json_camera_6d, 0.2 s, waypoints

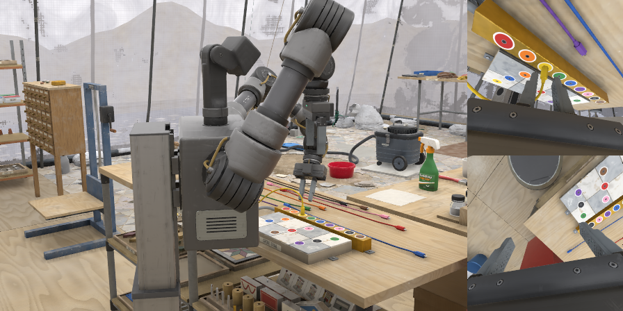R 217 -27 1464, 2 98 21, -10 -21 97, 110. L 256 149 1956, -21 93 -29, 90 7 -43, 24. Base. Camera 659, -2 -98 -21
{"right": {"position": [0.217, -0.027, 1.464], "rotation": [-0.995, 0.040, -0.094, -0.101, -0.207, 0.973], "gripper": 0.110}, "left": {"position": [0.256, 0.149, 1.956], "rotation": [0.381, 0.350, 0.856, 0.901, 0.069, -0.429], "gripper": 0.024}, "base": [0.000, 0.000, 0.000]}

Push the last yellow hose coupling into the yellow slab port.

{"right": {"position": [0.217, -0.027, 1.463], "rotation": [-0.995, 0.041, -0.094, -0.101, -0.208, 0.973], "gripper": 0.110}, "left": {"position": [0.263, 0.117, 1.965], "rotation": [0.380, 0.349, 0.857, 0.901, 0.072, -0.429], "gripper": 0.024}, "base": [0.000, 0.000, 0.000]}
